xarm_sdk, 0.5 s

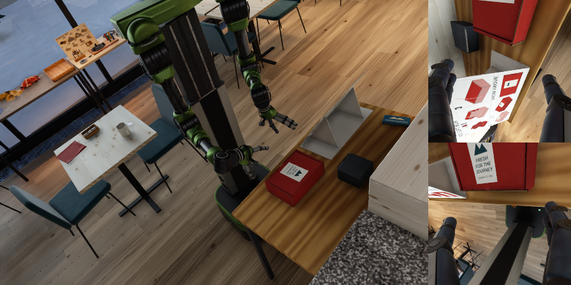R 442 -98 1025, -1 48 -88, 9 -87 -48, 126, tips 0 -76 145, 12 74 147, -12 74 147. L 382 133 1026, 57 25 -79, -78 -14 -61, 126, tips 0 75 145, 12 -74 147, -12 -74 147. Base. Camera 1295 -563 2102, -70 25 -66, 56 77 -30
right.set_servo_cartesian([442.4, -97.8, 1025.2, -151.3, -2.1, 4.9])
right.set_gripper_position(850)
right.move_thumb(0.0, -75.7, 145.3)
right.move_index(11.5, 73.8, 147.0)
right.move_middle(-11.5, 73.9, 147.1)
left.set_servo_cartesian([382.3, 132.7, 1026.4, -142.4, 6.6, -74.9])
left.set_gripper_position(850)
left.move_thumb(0.0, 75.1, 145.3)
left.move_index(11.5, -74.2, 146.9)
left.move_middle(-11.5, -73.9, 147.0)
base.move(0.0, 0.0, 0.0)

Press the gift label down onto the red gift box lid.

right.set_servo_cartesian([428.5, -117.1, 1037.1, -151.8, -1.8, 5.1])
right.move_thumb(0.0, -74.7, 145.3)
right.move_index(11.5, 73.7, 147.4)
right.move_middle(-11.5, 74.3, 147.0)
left.set_servo_cartesian([382.5, 132.6, 1026.3, -142.4, 6.6, -74.9])
left.move_thumb(0.0, 75.3, 145.2)
left.move_index(11.5, -73.5, 147.1)
left.move_middle(-11.5, -74.2, 146.9)
base.move(0.1, 0.0, 0.0)
